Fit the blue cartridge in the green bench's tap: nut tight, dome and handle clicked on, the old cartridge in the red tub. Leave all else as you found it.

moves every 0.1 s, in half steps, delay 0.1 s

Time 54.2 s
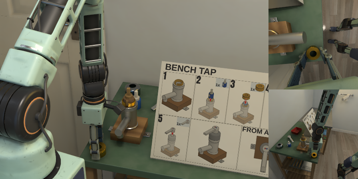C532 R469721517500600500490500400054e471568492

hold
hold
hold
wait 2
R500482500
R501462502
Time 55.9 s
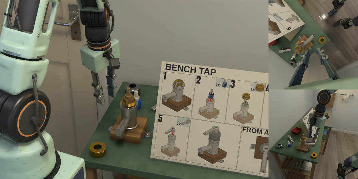C532 R479673526505598519421516441033e462538458

R541462536524584513500
R539480533524582516500
R536494532523574519500
R536506527523566519500
R526518519518550515500
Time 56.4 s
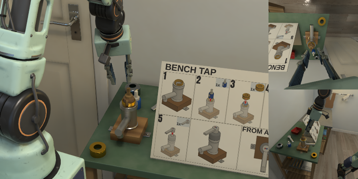C532 R489667534510594534401508507033e460537457

R515524512512532509500
R508520505505514504500
R503510501
R500502500502500499500
hold
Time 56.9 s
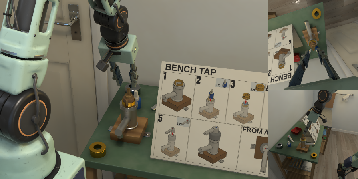C532 R492672537511592538404500527033e464539460

hold
hold
R500510504500500500494
R501522509
R502532515
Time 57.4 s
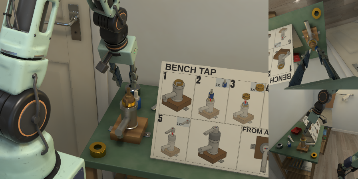C532 R492673537512591539404501527032e464539461

R503536517
R502534515
R503528512
R501516506
R499506503
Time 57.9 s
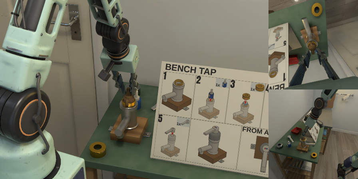C532 R493682541512591539404501527027e468545469

hold
hold
R500500500500500500472
hold
hold
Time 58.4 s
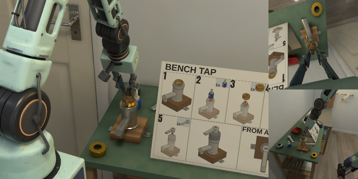C532 R493682541512591539404501527021e468545469

hold
hold
hold
hold
hold
R500486500
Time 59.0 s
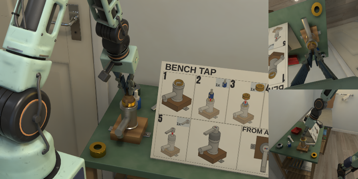C532 R493682541512591539404501527009e468545469

R500470500
R500452500
R502442503
R507448519498506501500
R516464542497514502500
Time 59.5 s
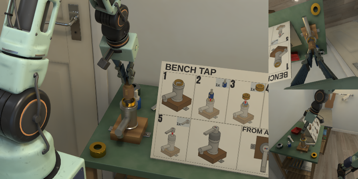C532 R493670543512592538404500529009e462540463

R524482570495522503500
R531494589497528502500
R536500597498532501500
R541506597497534499500
R554510589497538499500
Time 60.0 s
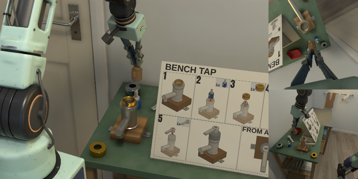C532 R501667563518593531414499551009e458548477

R568514576500540500500
R585518551502540499500
R598522526501538497500
R604522504502536496500
R607522486502534496500
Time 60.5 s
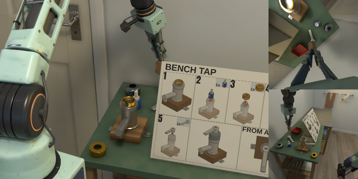C532 R523672578528594520438501579009e460568496

R604522478502532496500
R606524477504532495500
R602532479504532495500
R593538480504530495500
R575554485502522496500
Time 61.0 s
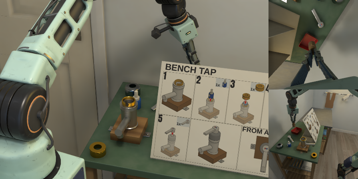C532 R554680572537592511468501595009e474587502

R552566489502516496500
R528560492
R508544498501502497500
R500522500
R498508501
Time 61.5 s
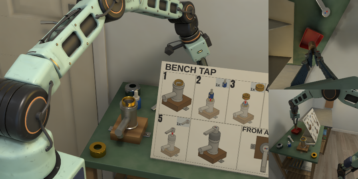C532 R561694571539591509476501597009e479599504

hold
hold
R500514500
R500532500
R500548500
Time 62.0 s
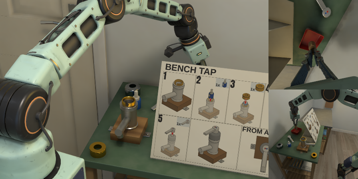C532 R561696571539592509476501597009e479599504

R500550500
R500544500
R500532500
R500518500
R500510500500500500519
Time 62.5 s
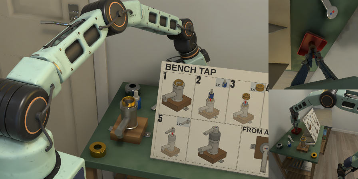C532 R561707571540591510475501597009e480608505

hold
hold
hold
hold
hold
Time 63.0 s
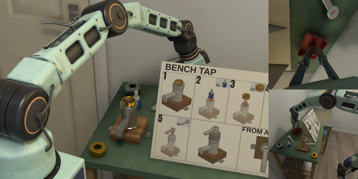C532 R561708571539592509475501597028e480609505

hold
hold
R500482500
R498464501
R487452501500496500500
R471450502498490504500
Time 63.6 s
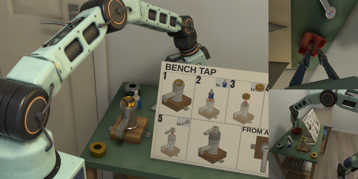C532 R561703571539591509475501597028e480606505

R444460504494480506500
R418474508491472508506
R402488508491468508500
R398496509492466510500
R396498507492464510500
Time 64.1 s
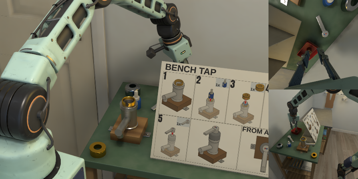C532 R541695572531594513453504588034e472589504

R396498507492464510500
R398498509495464510500
R398500509495464510500
R401500507496464509500
R408502507498468508500
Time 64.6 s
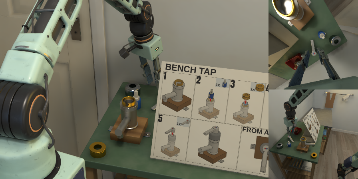C532 R509695575517597516423503564034e464577501

R429508506497476507500
R453516503499484506500
R476514503499490503500
R494506501
R498502501
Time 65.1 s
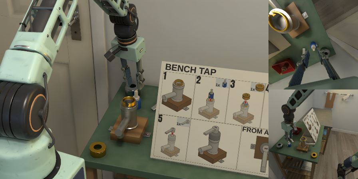C532 R498698576512598517414501552034e462576501

hold
hold
R501510502501502502494
R500522504
R501534506500500500500
R502538508
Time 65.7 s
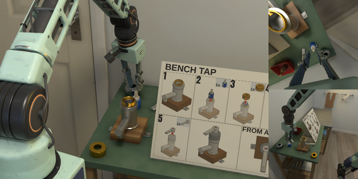C532 R498701577511598517415500553028e463579502

R504536507
R503528505
R502516503
R501506502
R500502500
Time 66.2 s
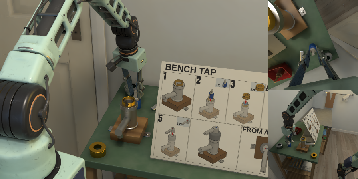C532 R499708578511598517415500552028e464584504

R500500500500500500472
R500500500
hold
hold
hold
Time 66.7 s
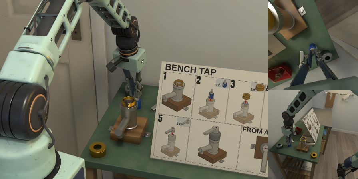C532 R499709578511598517415500552009e464584504

hold
hold
hold
R500484500
R500464500
R499438498500498500500
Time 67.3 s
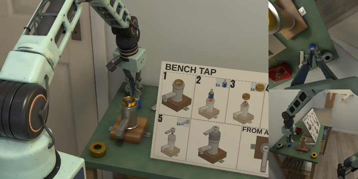C532 R499707578511598517415500552009e464584504

R500420496498492501500
R499408487496480500500
R498406478493468500500e502440461
R497412464493448500500e514440454
R492422453491428501500
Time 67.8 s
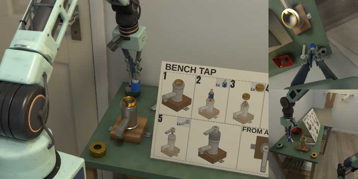C532 R499686575509598517408502540009e464569496

R494436445492418502500
R494446440492412502500
R493460439495410503500
R492470441499412506500
R492482441500412507500
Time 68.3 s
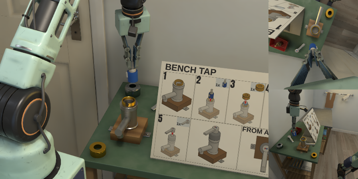C532 R496669560497599512407501464009e473556481

R492490441502412508500
R493502446504418507500
R494514452507428507500
R495528465506450506500
R498536478502470503500
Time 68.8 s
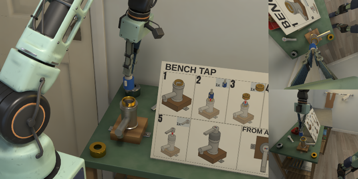C532 R494668545483598507459500409009e483553470

R498526492501486502500
R499514498
hold
R500502500
hold
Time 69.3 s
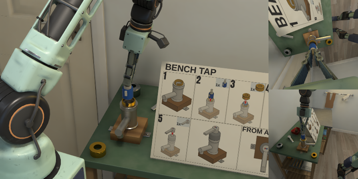C532 R494674542480598506472500404009e487556469

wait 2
R503500501
R506504499
R505508497
R503510498
R500510500
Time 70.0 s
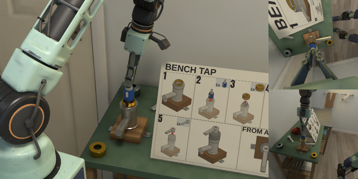C532 R495675542480598506472500404009e488557470

R500510500
R500512500
R500512500
R501512502
R501512502
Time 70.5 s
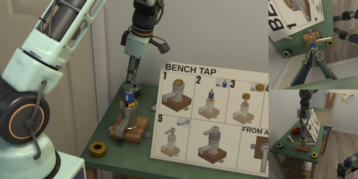C532 R495678542480598506472500404009e489558471

R501510502
R501510502
R502510499
R502512499
R500512500
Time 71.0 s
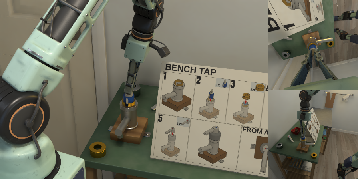C532 R495682542480598506472500404009e489559472

R501512502
R501510502
R502512499
R502516499
R501500502
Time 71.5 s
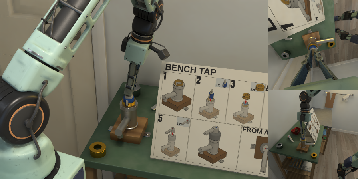C532 R495683542480598506472500404009e490560473

hold
hold
hold
hold
hold
R502502499500500500519
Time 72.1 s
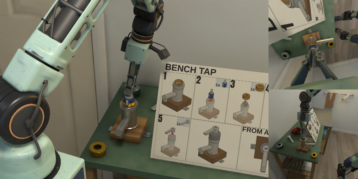C532 R495683542480598506472500404009e490560472

hold
hold
hold
R499492498
R499474498
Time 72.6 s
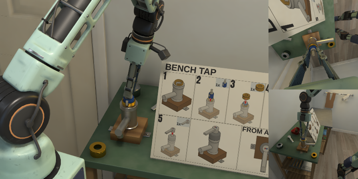C532 R495683542480598506472500404028e490560472

R495458496499502498500
R482452485498506497500
R465460470496512493540
R448486450494520490540
R437516440492526486540
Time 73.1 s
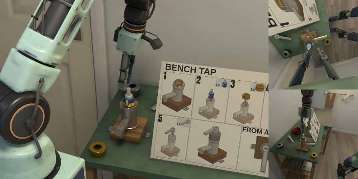C532 R488673535486599505463499407040e480549466

R436546438492526486535
R442568444493524488500
R448584450494520490500
R455590457495516491500
R465596465496514493500
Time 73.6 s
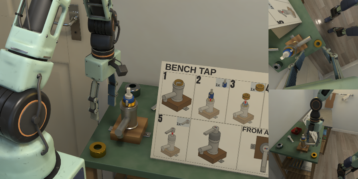C532 R472692521497600501444500417075e468548474

R475592475497510495500
R487576487498506497500
R494554494
R499528498
R502510499
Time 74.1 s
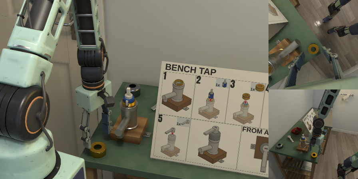C532 R469710517500600500440500420075e465558486

hold
hold
R500510500500500500494
R499522498
R499534498
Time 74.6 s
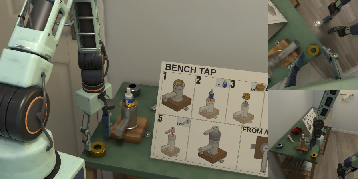C532 R469712517500600500440500420073e466559487

R499540498
R500536500
R501528502
R500518500
R500508500
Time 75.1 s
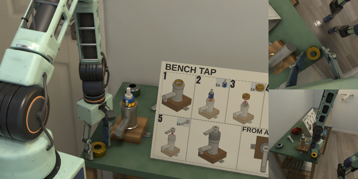C532 R469721517500600500440500420069e466567493

hold
hold
R500500500502500499460
R500500500502500499460
R500500500500500500460
R500500500500500500460
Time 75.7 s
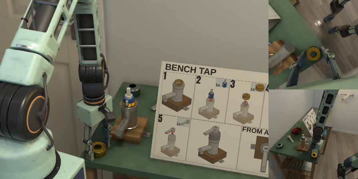C532 R469721517500600501440501420052e466567494

R500500500500500500490
R500500500500500500490
R500500500500500500490
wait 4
R500482500
R500458500500498500500
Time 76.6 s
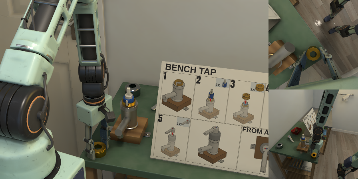C532 R469721517500600500440501420051e466567494

R501430502500494500500
R503408505500488500500
R512396512498474501500
R519396519498458501500
R528400530500434500500
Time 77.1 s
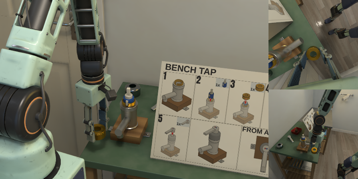C532 R470701518501600501449501414051e466553480

R535406537500412500500e531472443
R541418543500400500500e537488456
R543432547501396502500e542500469
R543448544501394502500
R543464544502394499500
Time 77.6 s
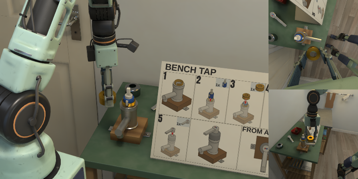C532 R481676529500600500537500407051e477547465

R543480547502394499500
R541494543503398501500
R536512536503410501500
R529530529502426499500e552552515
R517548520502452499500e553556514
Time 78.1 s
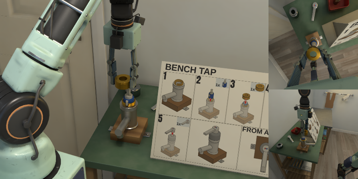C532 R492674540499600500597501475051e492558468

R509554511502476499500e548554510
R505536504502490499500e528534504
R500516500
hold
hold
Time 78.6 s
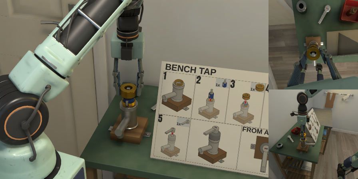C532 R494684543500600500600500493051e499566469

R500500500
hold
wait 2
R500502500
R501506497
R501508497
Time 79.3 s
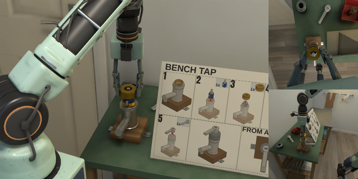C532 R494684542500600500600500493051e499566469

R501510497
R501510497
R500508500
R500508500
R501508502
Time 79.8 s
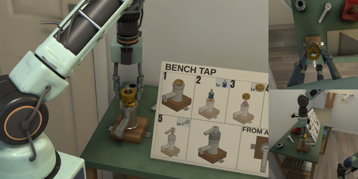C532 R494687542500600500600500493051e499568470

R502506503
R500506504
R499506503
R500506500
R500508500
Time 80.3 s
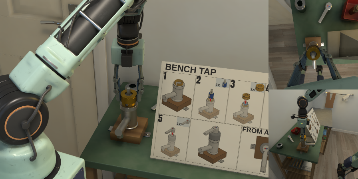C532 R494689543500600500600500493051e500569471

R500510500
R500510500
R500500500
hold
hold
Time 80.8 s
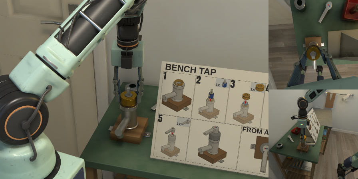C532 R494690543500600500600500493051e500570472

hold
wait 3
R502502499500508500500
R500504500500544500500
R500504500498584501500
R500504500498600501500
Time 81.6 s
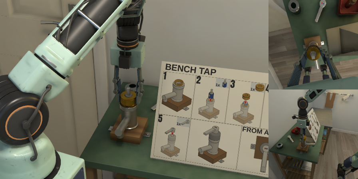C532 R494690543500600500592500461051e497568473

R500504500498604501500
R500504500500604500500
R500504500500606500500
R500504500498604501500
R500504500498604501500
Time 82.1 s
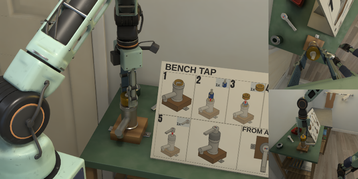C532 R494690542500600501518501402051e488563477

R500506500498606501500
R500506500497604499500
R500506500497604499500
R500506500497604499500
R501506502498604501500
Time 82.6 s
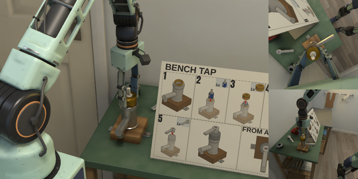C532 R494690542501600501435501424051e481560480

R501506502498606501500
R501506502498606501500
R501506502498604501500
R501504502498604501500
R501504502498604501500
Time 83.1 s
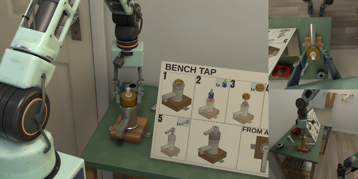C532 R494690542500600500401500513051e471559485

R503504501500606500500
R503504501500606500500
R503504501500604500500
R503504501499604498500
R503504501499604498500
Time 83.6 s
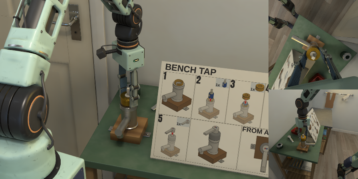C532 R493690542499600500466500594051e461560489

R503504501499604498500
R503504501497606499500
R503502501497606499500
R503502501497606499500
R504502500497604499500
